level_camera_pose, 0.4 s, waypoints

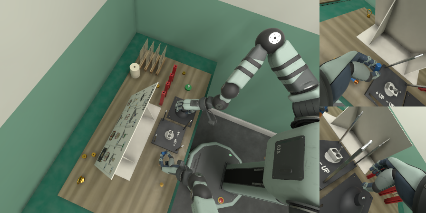R 181 761 293, -23 97 4, -96 -24 17, 40, tips 13 13 104, 18 65 105, 3 66 105, -10 66 102. L 89 765 79, -14 48 87, 73 -54 42, 8, tips 12 -28 104, 21 -48 106, 5 -51 105, -9 -36 47. Base. Camera 880, 8 92 38, 100 -8 0
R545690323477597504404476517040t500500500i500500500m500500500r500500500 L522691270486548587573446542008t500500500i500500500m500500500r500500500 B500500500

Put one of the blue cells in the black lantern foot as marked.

Rt500499500i500501500 L526688280502537593596472509000t503483494i497510496m500507497r500501500
